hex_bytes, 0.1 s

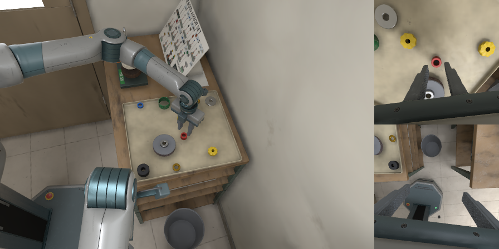R -91 678 121, 0 100 0, 7 0 -100, 128. L 68 942 541, 0 100 0, 81 0 -59, 39. Base. Camera 1020, 7 85 51, 100 -8 0

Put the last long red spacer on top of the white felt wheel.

8008008008008008000008007FB88F8017FD81DB2A800800800
